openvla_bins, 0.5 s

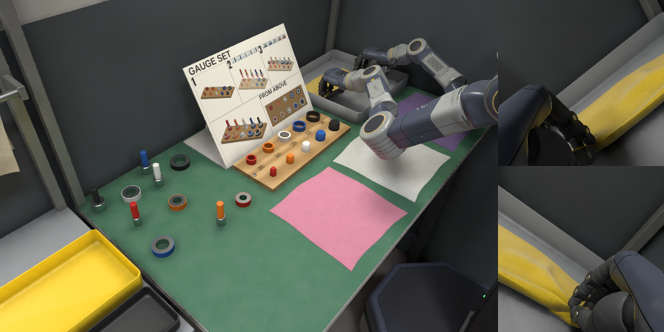R 413 -354 1535, -36 52 77, -67 -72 17, 0, tips 15 45 122, 22 53 125, 2 53 126, -12 52 119, -27 49 109. L 283 -263 1429, -21 44 87, 53 80 -27, 0, tips 17 -35 123, 22 -48 125, 5 -48 123, -12 -47 122, -28 -49 110. Base. Camera 1602, 0 -76 -65

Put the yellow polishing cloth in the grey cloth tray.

128 128 128 128 128 128 130 124 78 144 129 165 136 128 156 133 127 149 130 128 152 128 128 128 128 128 128 128 125 124 171 143 130 87 137 128 101 132 128 108 128 128 106 128 128 128 128
